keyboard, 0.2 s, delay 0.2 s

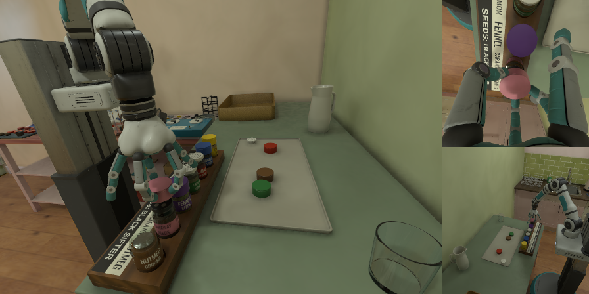R -152 231 357, 0 100 0, 54 0 -84, 51, tips 0 -33 146, 96 -31 142, 19 27 146, -20 28 146, -89 -29 145. Base. Camera 390, -4 40 92, 100 9 0

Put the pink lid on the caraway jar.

> x15
